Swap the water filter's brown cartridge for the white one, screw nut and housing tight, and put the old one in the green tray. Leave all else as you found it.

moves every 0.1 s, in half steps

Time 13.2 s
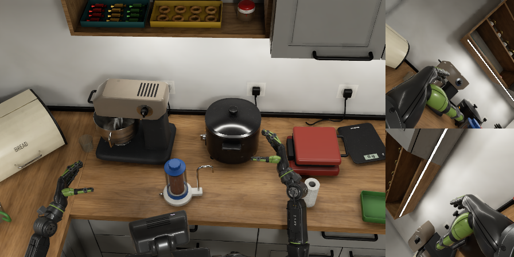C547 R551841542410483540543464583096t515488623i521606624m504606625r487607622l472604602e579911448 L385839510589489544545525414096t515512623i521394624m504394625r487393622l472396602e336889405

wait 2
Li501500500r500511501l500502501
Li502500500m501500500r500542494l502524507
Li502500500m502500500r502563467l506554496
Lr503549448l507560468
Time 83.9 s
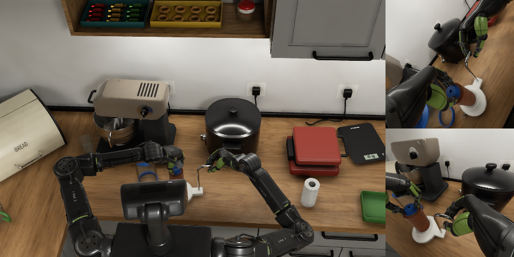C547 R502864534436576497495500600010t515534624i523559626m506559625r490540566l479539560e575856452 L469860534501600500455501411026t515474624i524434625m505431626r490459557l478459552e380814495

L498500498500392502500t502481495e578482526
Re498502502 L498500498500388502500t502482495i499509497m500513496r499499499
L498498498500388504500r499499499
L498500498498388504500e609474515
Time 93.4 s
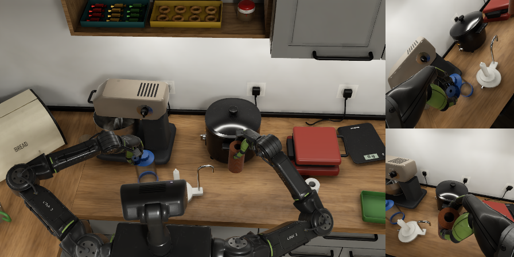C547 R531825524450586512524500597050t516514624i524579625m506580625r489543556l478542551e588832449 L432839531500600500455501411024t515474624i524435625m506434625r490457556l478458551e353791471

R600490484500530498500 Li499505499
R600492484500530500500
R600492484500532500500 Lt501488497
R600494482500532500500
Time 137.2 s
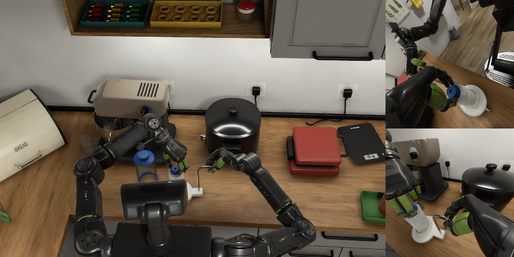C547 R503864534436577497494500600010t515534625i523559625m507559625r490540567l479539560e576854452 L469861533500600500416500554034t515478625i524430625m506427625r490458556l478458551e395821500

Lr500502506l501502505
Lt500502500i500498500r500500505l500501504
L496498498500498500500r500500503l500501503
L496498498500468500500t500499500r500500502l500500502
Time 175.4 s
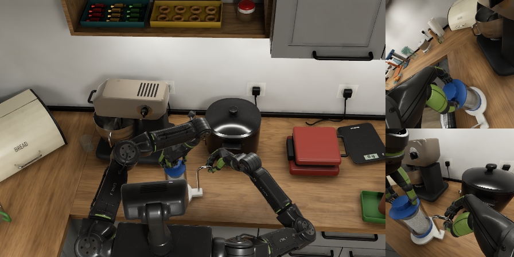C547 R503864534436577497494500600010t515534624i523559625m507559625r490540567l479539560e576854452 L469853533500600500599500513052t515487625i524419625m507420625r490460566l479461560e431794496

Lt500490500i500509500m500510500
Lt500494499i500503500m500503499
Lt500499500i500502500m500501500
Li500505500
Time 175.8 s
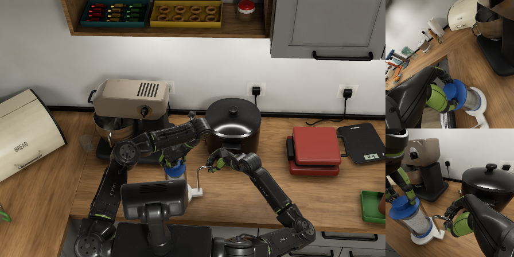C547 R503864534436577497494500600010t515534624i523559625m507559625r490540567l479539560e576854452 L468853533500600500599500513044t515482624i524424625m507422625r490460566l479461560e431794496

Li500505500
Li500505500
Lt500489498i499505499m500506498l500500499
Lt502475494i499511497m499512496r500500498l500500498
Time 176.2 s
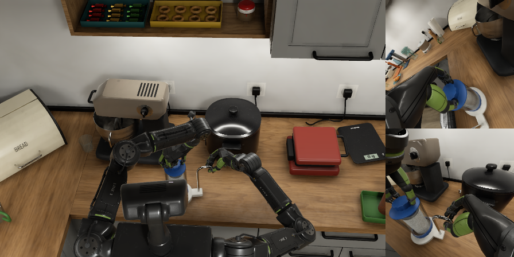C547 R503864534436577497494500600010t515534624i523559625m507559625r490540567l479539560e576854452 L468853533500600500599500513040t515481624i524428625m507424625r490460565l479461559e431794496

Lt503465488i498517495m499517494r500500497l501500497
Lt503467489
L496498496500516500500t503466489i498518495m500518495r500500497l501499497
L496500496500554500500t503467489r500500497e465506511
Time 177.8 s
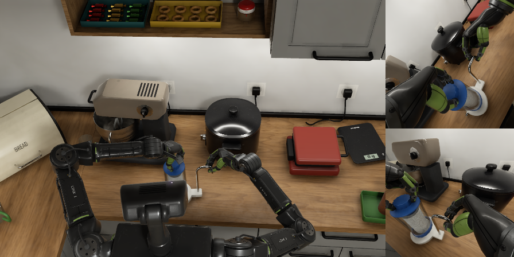C547 R503864534436577497494500600011t515534624i523559625m507559625r490540567l479539560e576854452 L469852532499600500441500419038t517480624i524429625m506425625r490458556l478458551e382794493

L496504504500582498500
L496504504500580498500
L498504504500580498500t498469491m500514496r500499500e493560509
L498504504500580500500e508584517
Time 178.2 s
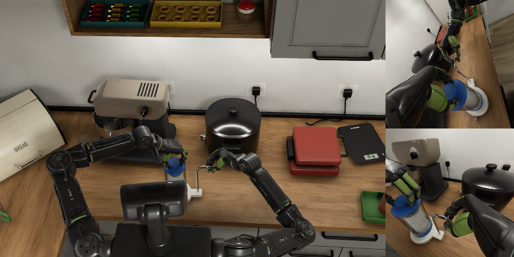C547 R502864534436577497494500600011t515534624i523559625m507559625r490540567l479539560e576854452 L468852533500600501406500465038t516480624i524429625m506425625r490458556l478458551e377802493

L498504504498586500500e530600523
L498504502498588498500
L500504500498558498500
hold
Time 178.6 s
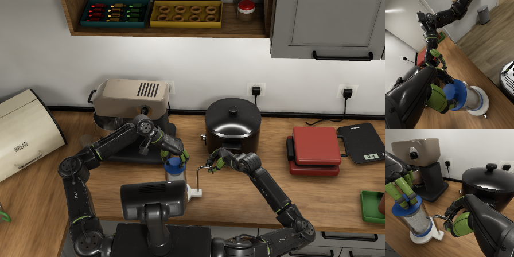C547 R502864535436577497494500600011t515534624i523559625m507559625r490540567l479539560e576854452 L468852533500600501401500514038t515480624i524429625m507425625r490457556l478458551e384815497

L500504498500504500500
hold
hold
L500504500498500500500
Lt500476494i498510498m500511497
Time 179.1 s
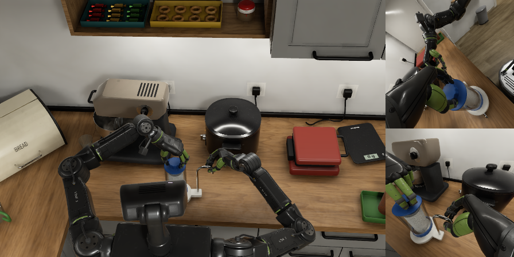C547 R502864534436577497494500600011t515534624i523559625m507559625r490540567l479539560e576854452 L468852533500600501401500515038t515480624i524429625m507425625r490457556l478458551e384815497

Lt500492498i499504499m500504499
Lt500501500i500499500m500499500
Lt500503500i500497500m500497500
Lt499504500i500495500m500495500
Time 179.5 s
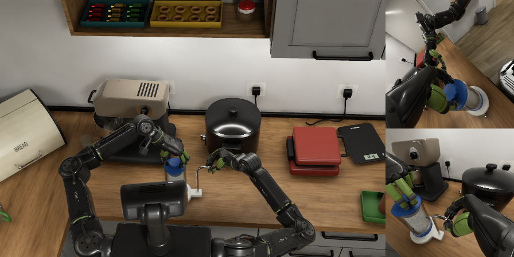C547 R503864534436577497494500600011t515533624i523559625m507559625r490540567l479539560e576854452 L468853533500600501401500515044t516484624i524427625m507423625r490457556l478458551e384816497

Lt499506500i500492500m500492500r500501502l500501501
Rt500501500 Li499492500m500495500r500502506l500502505
Lt500501500i499496500m499500500r500500505l500501504
L498498496500494500500r500500503
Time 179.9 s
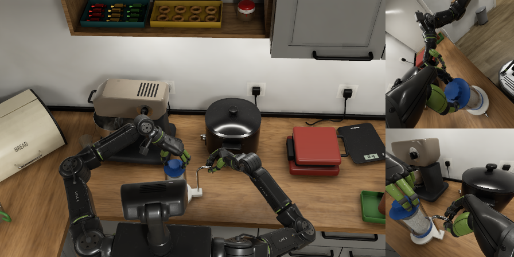C547 R503864534436577497494500600011t515533624i523559625m507559625r490540567l479539560e576854452 L468853533500600500401500514054t515488624i524419625m506418625r490459561l478460555e384816497

L498498498500462500500i500501500m500502500r500500502l501500502
Rt501502500 L498498498500426500500t500499500r500500502
L496498498500412500500r500500502l500500502
Rt501502500 L498498496502412500500r500500502l500500502
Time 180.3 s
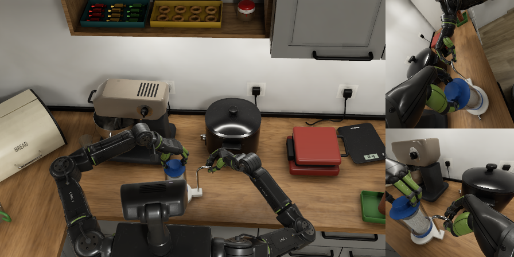C547 R502864534436577497494500600010t515534624i523559625m507559625r490540567l479539560e576854452 L468853533499600500407499464052t515487624i524420625m506419625r490459564l478460558e377812494

L500498496500414500500
L500498498500412498500e510480503
Rt500501500 L500498500500410498500r500501501
L500498500500404500500l501501501
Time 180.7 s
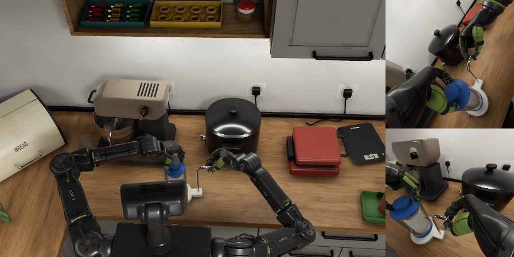C547 R503864534436577497494500600010t515534625i523559625m507559625r490540567l479539560e576854452 L468853533500600500448500414053t515487624i524420625m507419625r490459565l478460559e378807494

L500498498500400502500r500501501
Rt500501500 L500496498502398502500e578476522
L500498498502396502500
L500498498502396500500
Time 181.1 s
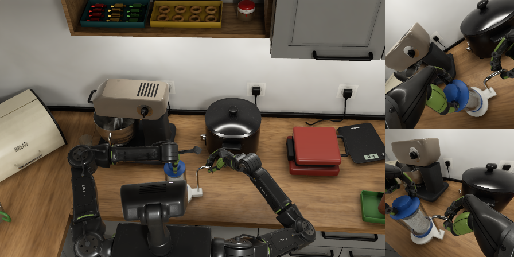C547 R503864534436577497494500600010t515534625i523559625m507559625r490540567l479539560e576854452 L468853533501600501521500402053t514488624i524420625m507419625r490460566l479461560e394803499

L498498498500396502500t501498500e598468508
L496500498498396502500t501499500e603436494
L498496498500396502500e602438486
L498496498500398500500e596460483
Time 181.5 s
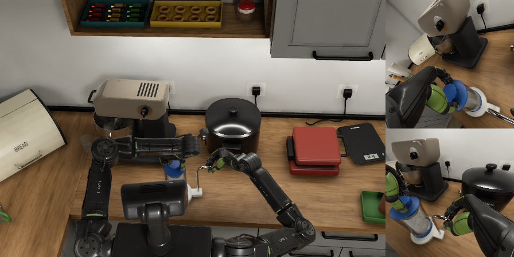C547 R503864534436577497494500600010t515534625i523559625m507559625r490540567l479539560e576854452 L468854533500600500583500444052t515487624i524420625m507419625r490460566l479461560e414793498

L498494498500398500500
L496496498500398500500
L496500498500408500500e563522494
L498498498500444500500
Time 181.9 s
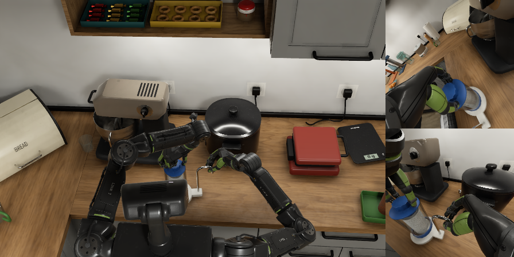C547 R503864535436577497494500600010t515534625i523559625m507559625r490540567l479539560e576854452 L468853534500600501600500510052t515487624i524420625m507419625r490460566l479461560e429795496

Rt499501499
hold
hold
Lt500493500i500507500m500507500
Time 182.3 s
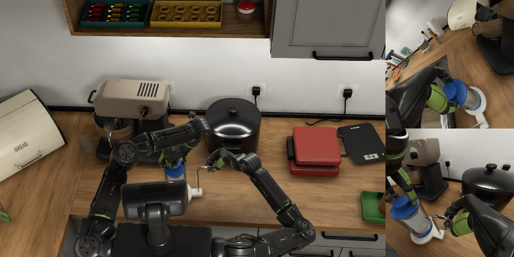C547 R503864534436577497494500600010t514535624i523559625m507559625r490540567l479539560e576854452 L468853533500600500599500513052t515487624i524420625m507420625r490460566l479461560e431795496

Rt500501500 Lt500496500i500502500m500502500
Lt501485498i499506500m500506499r500500498l500499498
Lt502475494i499510498m499512496r500500497l500500497
Lt502469490i499515497m499516495r500500497l501500497
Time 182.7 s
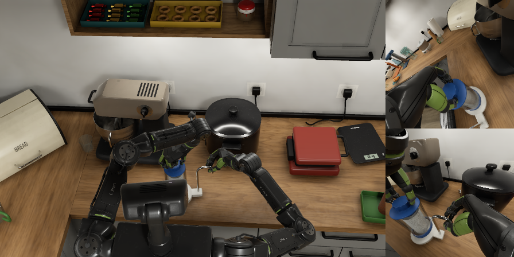C547 R503864534436577497494500600010t514534624i523559625m507559625r490540567l479539560e576854452 L469853533500600500599500512039t516478624i523425625m506422625r490460564l479461557e431795496

Rt501501500 Lt502471491r500500497l501500497
L496498498500510500500t502469490i498517497m500520495r500500497
L494500495500548500500r500500497l500500498e471504509
L496500498500586500500i498517496r500500497l500500498
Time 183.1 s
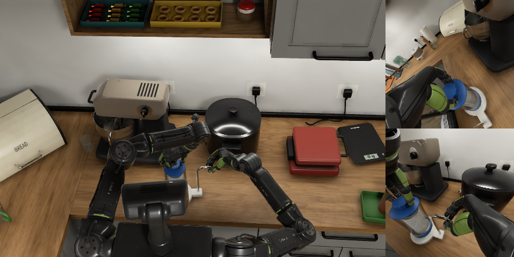C547 R503864534436577497494500600010t515534624i523559625m507559625r490540567l479539560e576854452 L469853533500600500599500489038t517478624i523427625m506424625r490460560l479461554e428794496

L496500498500604500500t501471491i499514497m500517495l500499498
L496500498500608500500t501467488i499515496m500518494r500499498l500499498
L494502497498608500500r500499498l500499498
L494502499498608500500
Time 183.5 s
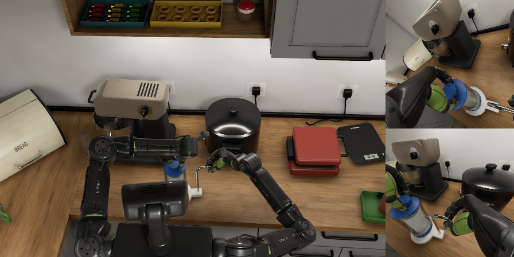C547 R503864534436577497494500600009t515535624i523559625m507559625r490540567l479539560e576854452 L469853533500600500562500421038t517479624i524428625m506424625r490459557l479460552e413790497

L494502499500608500500r500499499l500499499e406492493
Rt499500500 L494502499500608500500
L494502499500608500500e403514486
L494502501500608500500t500467489m500517495r499499499
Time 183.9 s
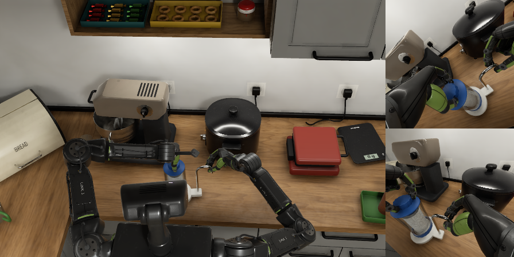C547 R503864534436577497494500600010t515535624i523559625m507559625r490540567l479539560e576854452 L469853533499600500487500401038t517479624i524428625m506424625r490459557l478459551e393790495

L496504502500602498500e419526482
L496504502500596498500
L496504502500588498500
L496504504500582498500
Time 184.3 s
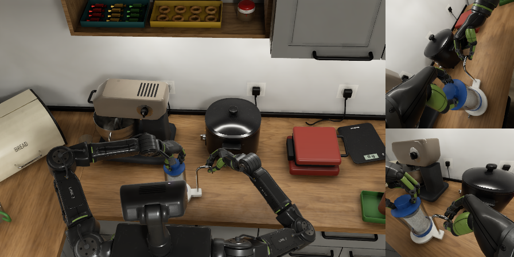C547 R502864534436577497494500600010t514534624i523559625m507559625r490540567l479539560e576854452 L468853532500600500427500432038t517479624i524428625m506424625r490458556l478459551e379796492

L498504504500578498500
L498504502500570498500
L498504502500560498500
L500504502500558498500
